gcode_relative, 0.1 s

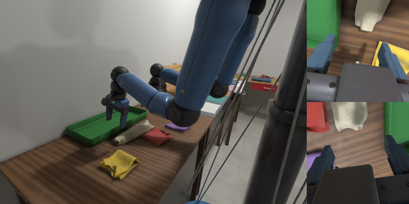R 480 -108 124, 17 -1 -99, 99 0 17, 88. L 502 144 124, 17 0 -99, -99 0 -17, 76. Base. Camera -2 626 456, 50 -80 -32, -84 -54 4

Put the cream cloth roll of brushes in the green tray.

T1 G91 G1 X0.1 Y0.0 Z-8.4
T2 G91 G1 X-0.2 Y0.1 Z-8.6
